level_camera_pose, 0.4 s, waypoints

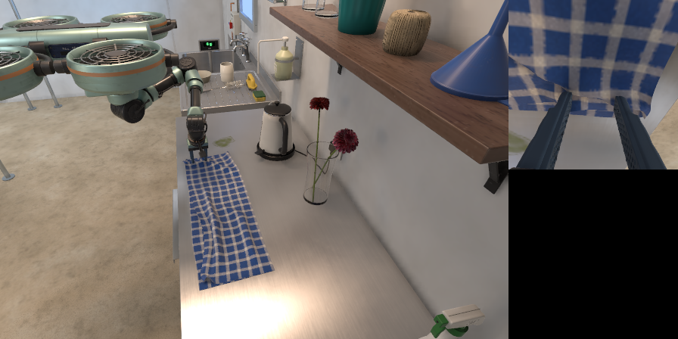R -247 755 1056, -11 93 36, -96 0 -29, 44. Camera 784, 0 61 79, 100 1 0
R438689514489593536404500471044

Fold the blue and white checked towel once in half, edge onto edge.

R441676512483596521404490472044
